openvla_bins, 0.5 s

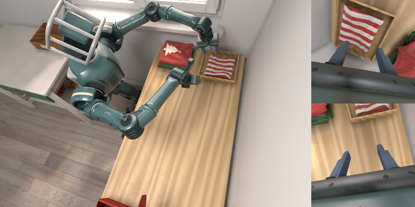R 202 -121 972, 49 1 87, 86 17 -48, 62. L 323 -303 1044, 43 38 82, -88 -3 47, 62. Base. Camera 1045, -14 -42 -89

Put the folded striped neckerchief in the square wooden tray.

97 142 109 111 122 134 152 108 142 95 117 131 137 151 128 128 128
